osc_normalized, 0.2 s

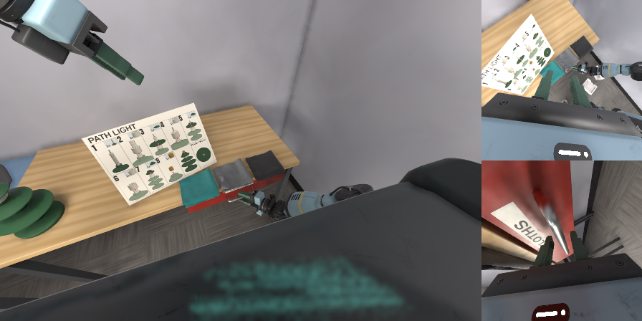R 477 -144 705, 71 64 -28, -34 -4 -94, 33. L 454 83 1318, 39 -41 -83, -73 -68 -1, 35. Base. Head -17 49. Camera 97 -23 1433, 63 -19 -75, -29 -96 0

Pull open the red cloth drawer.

[0.004, 0.001, -0.001, 0.000, 0.000, 0.000, 0.40, 0.000, 0.000, 0.000, 0.000, 0.000, 0.000, 0.37, 0.000, 0.000, 0.000, 0.000, 0.000]
